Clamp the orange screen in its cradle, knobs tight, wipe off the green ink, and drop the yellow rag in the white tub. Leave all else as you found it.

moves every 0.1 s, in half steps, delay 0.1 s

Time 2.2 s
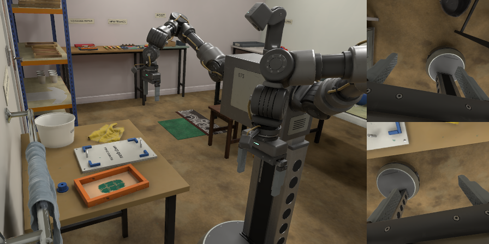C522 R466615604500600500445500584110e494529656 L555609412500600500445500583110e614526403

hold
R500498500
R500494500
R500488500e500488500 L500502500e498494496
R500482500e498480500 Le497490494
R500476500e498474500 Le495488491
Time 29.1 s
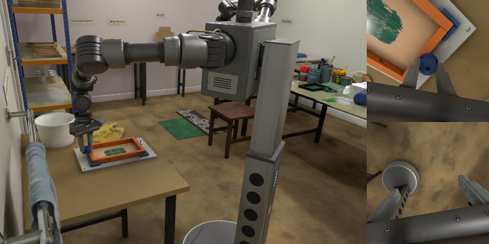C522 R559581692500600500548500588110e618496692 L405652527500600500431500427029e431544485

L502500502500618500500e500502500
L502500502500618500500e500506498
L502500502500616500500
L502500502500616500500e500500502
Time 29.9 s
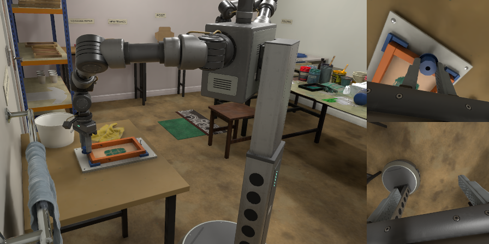C522 R559581692500600500548500588110e618496691 L405652527500600500430500572029e431544486

hold
hold
L500500500500500500500
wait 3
L500500500500490500513
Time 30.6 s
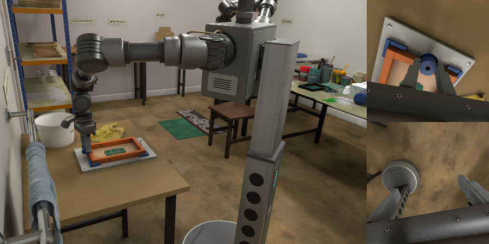C522 R559581692500600500548500588110e618496691 L405652527500600500435500576029e431543486

L502498502500478500500
L502498502500452500500
L500500500500428500500
L500500498500402500500
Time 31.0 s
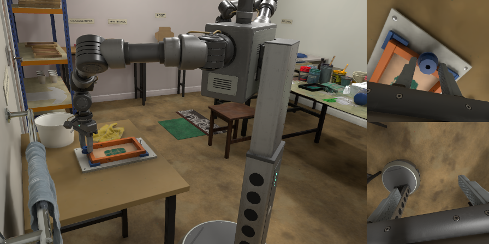C522 R559581692500600500548500587110e618496691 L406652527500600500419500558042e431544486

L500500498500386500500
L500500500500380500500
L498500500500376500500
L500500500500378500500
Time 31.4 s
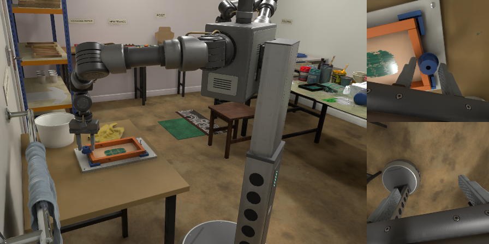C522 R559581692500600500548500588110e618496691 L406652527500600500401500483042e432549483

L500500500500376500500e503516492
L500500500500376500500
L500500498500376500500
L500500500500374500500
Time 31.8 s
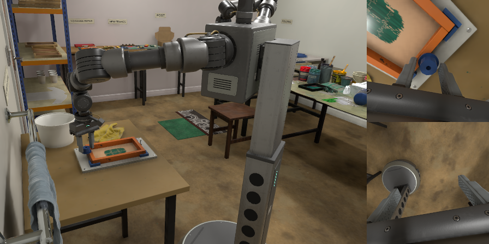C522 R559581692500600500548500588110e618496691 L406652527500600500450500414042e433552481

L500500500500374500500
L500500500500378500500
L502502500500376498500
L502500500500376498500e502514500
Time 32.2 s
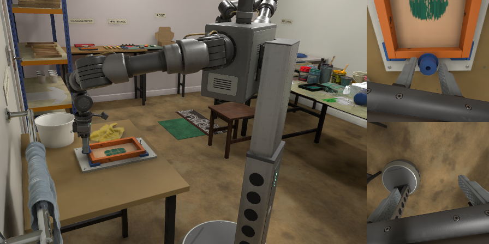C522 R559581692500600500548500588110e618496691 L405652527500600500535501406042e434557479

L500500500498378500500
L500500500498378500500
L500500500500378500500e500506502
L500500500500376500500
